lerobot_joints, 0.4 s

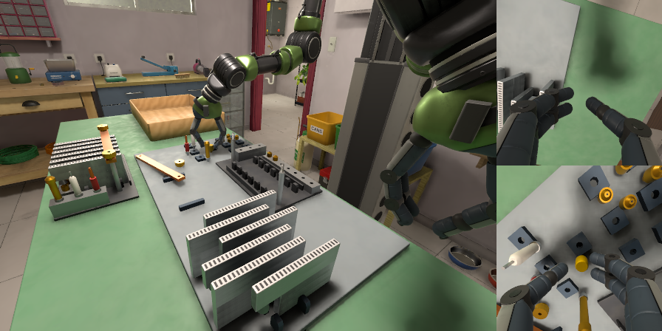R joints -10 2 84 -29 -57 -131, 528 -189 47, 0 0 -100, -87 50 0, 29, tips 0 -24 145, 12 22 147, -12 22 147. L joints 16 14 91 -40 -97 -104, 524 418 179, 0 0 -100, -16 99 0, 16, tips 0 17 145, 12 -16 146, -12 -16 146. Torso joints 824. Base. Camera 804 479 348, -48 -74 -47, -85 53 2
{"right_j1.pos": -9.8, "right_j2.pos": 1.8, "right_j3.pos": 84.3, "right_j4.pos": -29.3, "right_j5.pos": -56.7, "right_j6.pos": -130.6, "right_grip.pos": 23, "right_thumb_x.pos": 0.0, "right_thumb_y.pos": -23.5, "right_thumb_z.pos": 145.4, "right_index_x.pos": 11.5, "right_index_y.pos": 22.0, "right_index_z.pos": 146.5, "right_middle_x.pos": -11.5, "right_middle_y.pos": 22.3, "right_middle_z.pos": 146.6, "left_j1.pos": 15.6, "left_j2.pos": 14.3, "left_j3.pos": 90.6, "left_j4.pos": -40.3, "left_j5.pos": -97.4, "left_j6.pos": -104.2, "left_grip.pos": 13, "left_thumb_x.pos": 0.0, "left_thumb_y.pos": 17.4, "left_thumb_z.pos": 145.4, "left_index_x.pos": 11.5, "left_index_y.pos": -15.7, "left_index_z.pos": 146.5, "left_middle_x.pos": -11.5, "left_middle_y.pos": -15.7, "left_middle_z.pos": 146.5, "t1.pos": 823.5, "forward.pos": 0.0, "left.pos": 0.0, "turn_left.pos": 0.0}

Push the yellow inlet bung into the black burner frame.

{"right_j1.pos": -9.7, "right_j2.pos": 2.0, "right_j3.pos": 83.0, "right_j4.pos": -29.7, "right_j5.pos": -55.7, "right_j6.pos": -129.9, "right_grip.pos": 23, "right_thumb_x.pos": 0.0, "right_thumb_y.pos": -23.3, "right_thumb_z.pos": 145.3, "right_index_x.pos": 11.5, "right_index_y.pos": 21.8, "right_index_z.pos": 146.5, "right_middle_x.pos": -11.5, "right_middle_y.pos": 22.4, "right_middle_z.pos": 146.6, "left_j1.pos": 15.6, "left_j2.pos": 14.3, "left_j3.pos": 90.6, "left_j4.pos": -40.3, "left_j5.pos": -97.4, "left_j6.pos": -104.2, "left_grip.pos": 13, "left_thumb_x.pos": 0.0, "left_thumb_y.pos": 17.1, "left_thumb_z.pos": 145.6, "left_index_x.pos": 11.5, "left_index_y.pos": -16.1, "left_index_z.pos": 146.6, "left_middle_x.pos": -11.5, "left_middle_y.pos": -16.1, "left_middle_z.pos": 146.6, "t1.pos": 823.5, "forward.pos": 0.0, "left.pos": 0.0, "turn_left.pos": 0.0}
